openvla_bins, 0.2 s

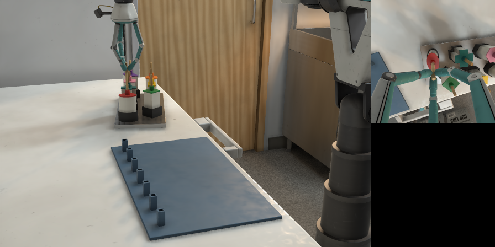R -191 -184 1577, 0 94 35, 55 -29 78, 5, tips 0 -9 199, 8 5 200, -7 4 200. Base. Camera 1425, 0 -94 -34

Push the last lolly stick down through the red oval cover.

128 147 135 128 128 128 0 128 128 128 128 128 128 128 128 128 128 128 128
